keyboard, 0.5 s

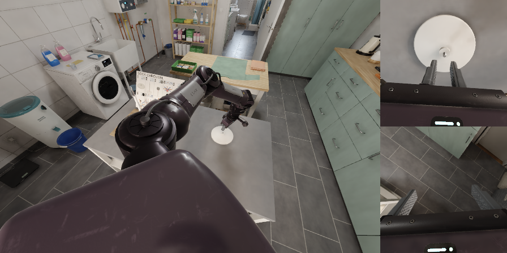R 538 391 -338, 56 83 1, 31 -20 -93, 110. L 234 669 550, -12 99 13, -75 0 -66, 26. Base. Head 65 50. Camera 1615, 0 77 64, 100 0 0

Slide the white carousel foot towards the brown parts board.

L> a1 f39 s1
